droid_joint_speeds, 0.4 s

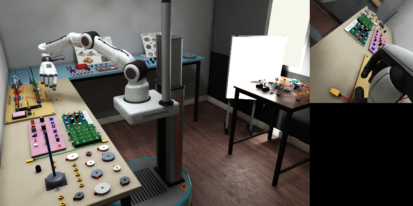R joints 52 56 52 -108 -126 79, 507 -424 940, 10 4 -99, 1 100 5, 13, tips 24 42 155, 24 92 157, 9 61 105, -14 57 94, -30 55 84. Torso joints 529. Base. Camera 612 1348 1516, -41 -82 -39, -89 45 -2

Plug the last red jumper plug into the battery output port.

[0.00, 0.26, -0.25, -0.06, -0.12, 0.18, 0.90, 0.000, 0.000, 0.000, 0.000, 0.000, 0.000, 0.000, 0.000, 0.000, 0.000, 0.000, 0.000, 0.000, 0.000, 0.000, 0.000, 0.000, 0.000, 0.000]
